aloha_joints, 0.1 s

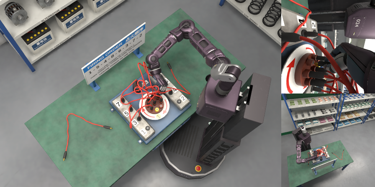R joints 77 47 -95 109 141 -63 -141, 342 -16 149, 3 73 -69, -97 18 15, 1, tips 9 30 104, 14 49 105, 6 38 53, -8 36 47, -18 36 43. Torso joints 661. Base. Camera 252 637 1744, 11 -36 -93, -95 -32 1
[1.348, 0.821, -1.652, 1.909, 2.468, -1.104, -2.462, 0.01, 0.009, 0.030, 0.104, 0.014, 0.049, 0.105, 0.006, 0.038, 0.053, -0.008, 0.036, 0.047, -0.018, 0.036, 0.043, 0.661, 0.000, 0.000, 0.000]

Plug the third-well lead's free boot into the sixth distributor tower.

[1.327, 0.819, -1.657, 1.904, 2.454, -1.099, -2.474, 0.00, 0.015, 0.052, 0.095, 0.017, 0.028, 0.095, 0.006, 0.038, 0.053, -0.008, 0.036, 0.047, -0.018, 0.036, 0.043, 0.661, 0.000, 0.000, 0.000]
